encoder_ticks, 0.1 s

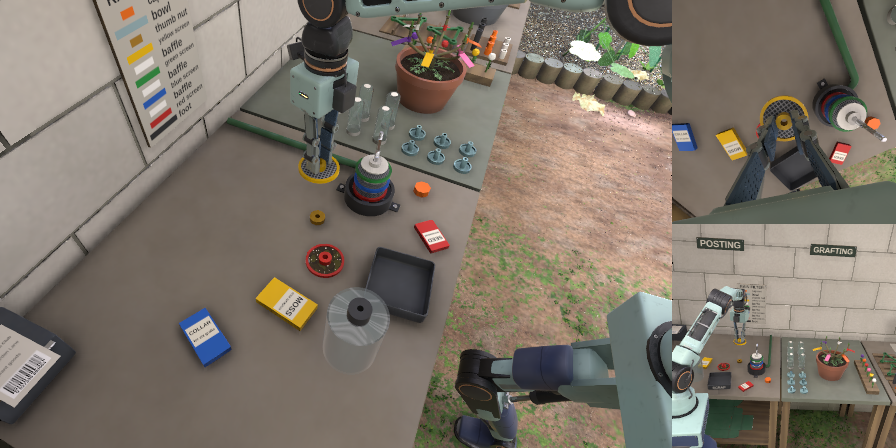R joints 33 52 25 62 -21 70 12, 624 -225 177, 1 0 -100, -37 -93 0, 23. Torso joints 313. Base. Camera 468 301 666, 13 -62 -78, -95 -30 8
2428,2636,2332,2757,1814,2841,2180,23,313,0,0,2048

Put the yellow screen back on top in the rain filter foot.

2479,2582,2325,2789,1836,2866,2172,13,313,0,0,2048
